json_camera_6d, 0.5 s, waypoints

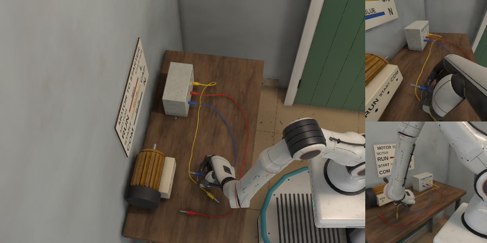R 67 215 1907, -55 31 78, 20 -86 48, 0, tips 24 51 154, 26 80 156, 9 62 93, -14 60 83, -31 58 75. Base. Camera 1848, -6 -45 -89
{"arm": {"position": [0.067, 0.215, 1.907], "rotation": [-0.815, -0.413, -0.407, 0.195, -0.857, 0.477], "gripper": 0.000, "thumb": [0.024, 0.051, 0.154], "index": [0.026, 0.080, 0.156], "middle": [0.009, 0.062, 0.093], "ring": [-0.014, 0.060, 0.083], "little": [-0.031, 0.058, 0.075]}, "base": [0.000, 0.000, 0.000]}

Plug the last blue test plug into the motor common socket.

{"arm": {"position": [0.039, 0.202, 1.900], "rotation": [-0.729, -0.412, -0.547, 0.172, -0.883, 0.436], "gripper": 0.000, "thumb": [0.024, 0.055, 0.152], "index": [0.026, 0.075, 0.154], "middle": [0.009, 0.062, 0.094], "ring": [-0.014, 0.060, 0.083], "little": [-0.030, 0.058, 0.075]}, "base": [0.000, 0.000, 0.000]}
